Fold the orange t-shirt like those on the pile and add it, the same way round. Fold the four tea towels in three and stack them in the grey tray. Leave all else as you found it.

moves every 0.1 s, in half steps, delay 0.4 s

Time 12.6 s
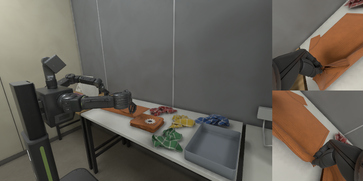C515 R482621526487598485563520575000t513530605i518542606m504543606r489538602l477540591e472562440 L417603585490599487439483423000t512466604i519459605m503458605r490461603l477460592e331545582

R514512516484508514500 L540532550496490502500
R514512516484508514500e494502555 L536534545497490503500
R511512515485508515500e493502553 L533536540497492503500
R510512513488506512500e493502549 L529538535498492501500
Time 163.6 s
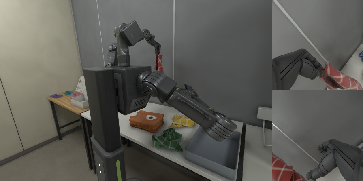C515 R582561492458500591591500542070t512498604i518580605m503581605r489581602l477581590e578572369 L551495552514599493418507443000t512472605i518460605m503460606r489462602l476460592e456483539

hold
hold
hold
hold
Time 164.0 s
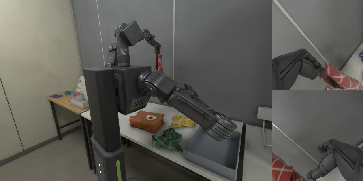C515 R582561492458500591591500542070t512498604i518580605m503581605r489581602l477581590e578572369 L551495552514599493418507443000t512472605i518460605m503460606r489462602l476460592e456483539

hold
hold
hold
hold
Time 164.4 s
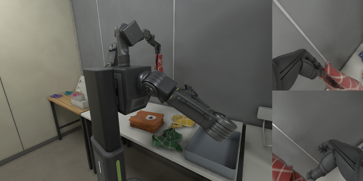C515 R582561492458500591591500542070t512498604i518580605m503581605r489581602l477581590e578572369 L551495552514599493418507443000t512472605i518460605m503460606r489462602l476460592e456483539

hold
R499498498500494500500 L497498493504512498500
R500496500500490500500 L497496488508522499500
R503494501500486500500 L495492485512532497500
R503492501500484500500 L496490482512536497500
